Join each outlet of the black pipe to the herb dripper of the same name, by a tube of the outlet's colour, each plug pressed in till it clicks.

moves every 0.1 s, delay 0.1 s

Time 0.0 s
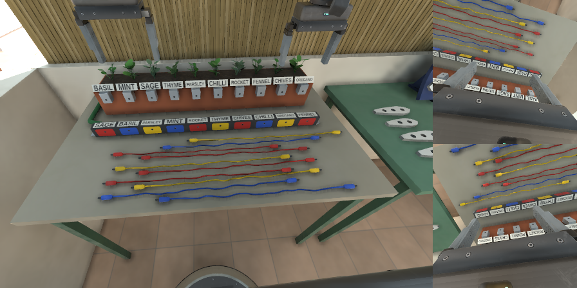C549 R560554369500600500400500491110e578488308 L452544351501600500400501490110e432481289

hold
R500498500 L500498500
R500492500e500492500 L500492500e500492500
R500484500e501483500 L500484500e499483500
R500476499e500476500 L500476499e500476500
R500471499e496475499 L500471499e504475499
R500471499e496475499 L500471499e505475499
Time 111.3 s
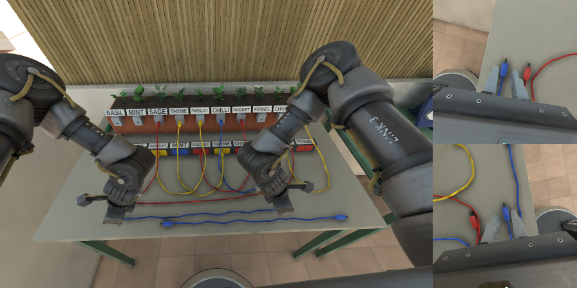C549 R563653311548588503506500400025e560545333 L415653301452588497494500600025e413545318

R503519499 L497519499
R501514499 L499514500
R500507500 L500507500
R499503500
hold
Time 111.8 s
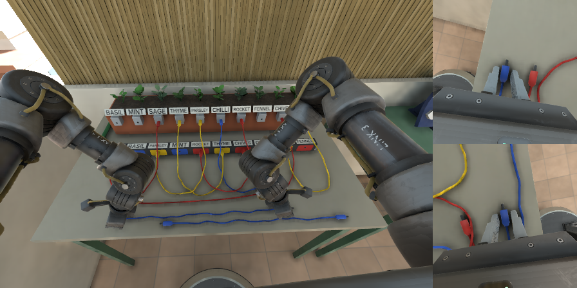C549 R565659310548588503507500400025e561552333 L414660301452588497494500600025e412552318

L500500500
R500500500500500500475 L500500500500500500475
hold
hold
hold
hold
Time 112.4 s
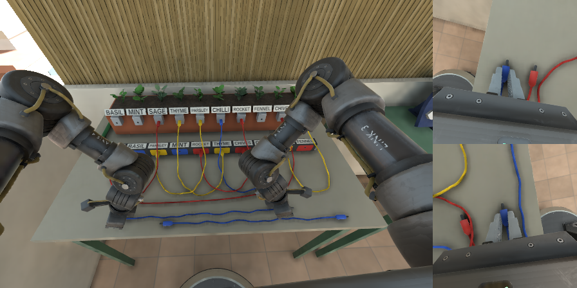C549 R564659311548588503507500400013e561552333 L414660301452588497494500600013e412552318

hold
R499492499 L501494500
R498482500500499500500 L502487500
R495468500501496500500 L504476500501502500500
R493458501501493500500 L504467501501505500500
R488449502502489500500e484452493 L506460503502511500500
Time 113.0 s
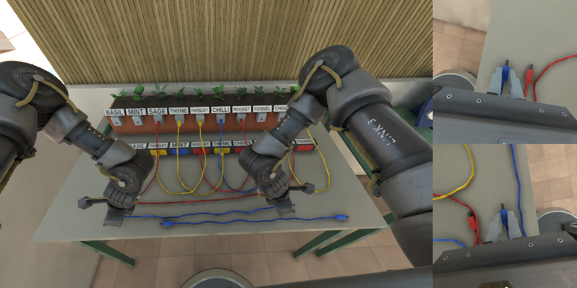C549 R563651311547588506510501401013e560547333 L415653301452588499496499600013e413548318

R483448504503486500500e479448490 L506458505503514500500
R474451508504484500500 L505458508504516500500
R467458511503484501500 L504460513504516500500
R458465515503484501500e472462483 L503462520503517500500
R452472516503485501500e463462478 L503464525503516499500
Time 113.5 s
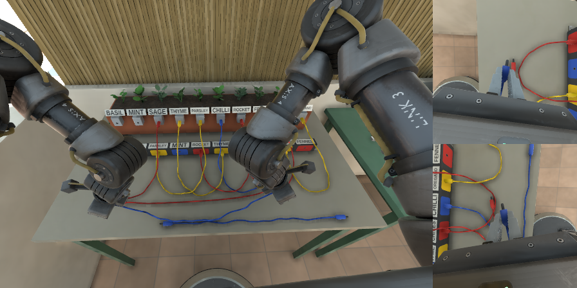C549 R551628315543588521534506406013e551523328 L417633306454587516521494598013e415530316

R448478518503485501500e462468477 L502467529503516499500
R446480518503484502500e469476479 L500471532504517498500
R447482518503484503500e478483483 L499475535504517498500
R447481518503484503500 L500476538504517498500
R448482518503484503500 L501476539503516498500e470486479
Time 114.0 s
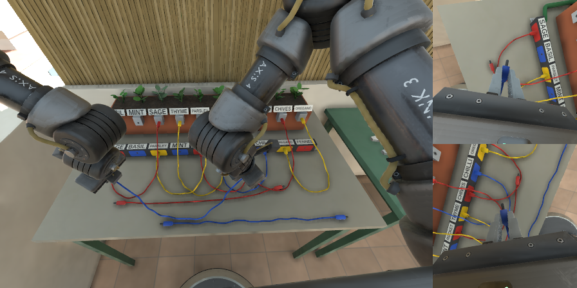C549 R528618322535587535556511418013e535509318 L418620319462587531545488588013e405515308

R447481518503484503500 L500476538503516498500e468488478
R447481518503484503500 L500477537503517498500e467492478
R446481517503484503500 L500478537503517498500e465497478
R446481518503484503500e490498494 L500479538503517497500e466505480
R446484518502484503500e491502496 L500482539503517497500e464515483
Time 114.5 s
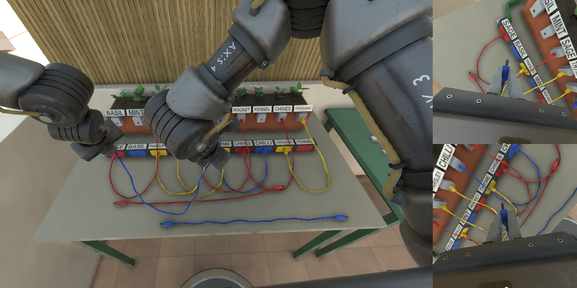C549 R499608332518586547577518438013e527504311 L418607340477586545569482570013e389510297

R448493521502484504500e489507499 L499489540503517497500e468523486
R450505523502484504500e488515502 L498498541503517497500e474523491
R460522524502484504500e496534517 L496509539502517497500
R472537524502484504500e505549528 L496518537502517497500
R484550523502484504500e516559534 L497526533502517497500
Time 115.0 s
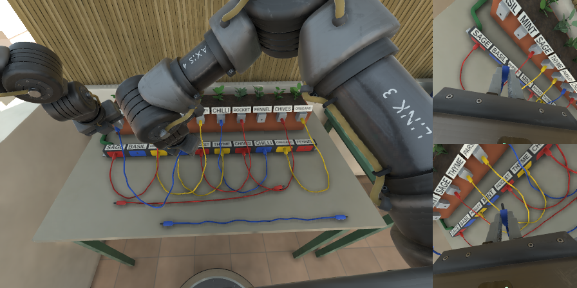C549 R477608342502586552588523459013e522510312 L417604358494585552584476549013e376519292

R491553521501484504500e520556530 L497530529502517496500
R494555519501484504500e526559528 L496533526502517496500
R494554518501485505500 L496534524501517496500
R495555518501485505500 L496534523501517496500
R494554518500484504500e524548512 L497535524501516496500
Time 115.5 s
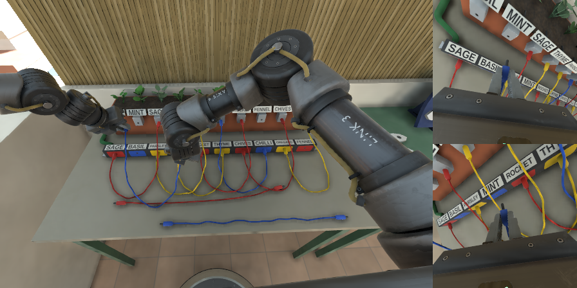C549 R470635353480584551595530487013e531538326 L414620374516584552593469520013e370534292

R488548515500486503500e517549508 L497534523501513497500
R481540511500490503500e508548502 L497532521500509498500
R478526505500495502500e497537497 L497524516500505499500
R480513500500498501500e491523495 L497516511
R487503498e494509497 L499508505
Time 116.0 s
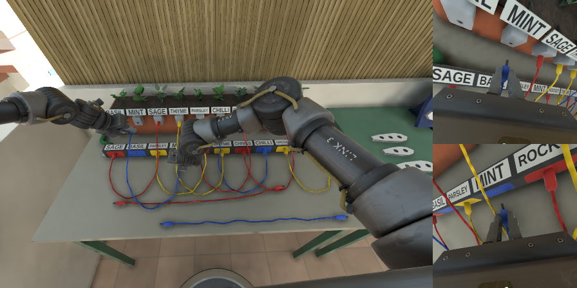C549 R463654359469583546594533504013e536560328 L412633384528582549594466505013e373546297

Re498503499
hold
hold
hold
hold
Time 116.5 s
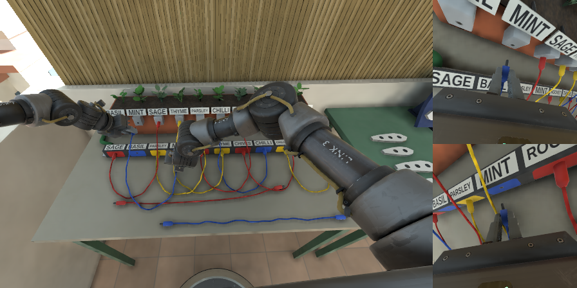C549 R459655359468583546594534504013e534563327 L412636385528582549594466504013e375548298

R501500504 L501499505
R503500510 L502499511
R504500514 L503499515
R503500515 L503500515
R501500514 L501499514
